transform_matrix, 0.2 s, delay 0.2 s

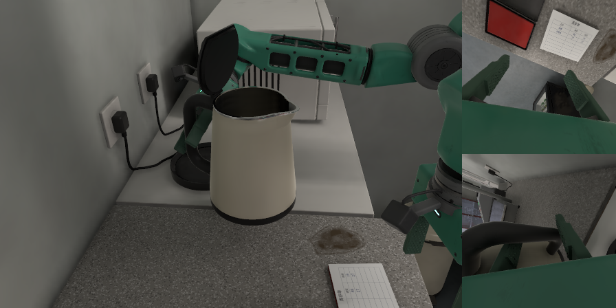R 638 -192 167, 47 73 -50, 42 -69 -59, 58. L 314 98 123, 0 0 -100, 0 -100 0, 104. Base. Camera 563 407 521, -1 -85 -53, -100 4 -5
right matrix: 0.775 0.422 0.470 0.638 -0.067 -0.685 0.725 -0.192 0.628 -0.594 -0.503 0.167; gripper: 0.058
left matrix: 1.000 0.000 -0.001 0.314 0.000 -1.000 -0.001 0.098 -0.001 0.001 -1.000 0.123; gripper: 0.104
base: 0.000 0.000 0.000

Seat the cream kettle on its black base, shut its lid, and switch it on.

right matrix: 0.739 0.192 0.645 0.639 -0.307 -0.756 0.577 -0.276 0.599 -0.625 -0.500 0.170; gripper: 0.052
left matrix: 1.000 0.000 0.000 0.315 0.000 -1.000 0.000 0.098 0.000 0.000 -1.000 0.123
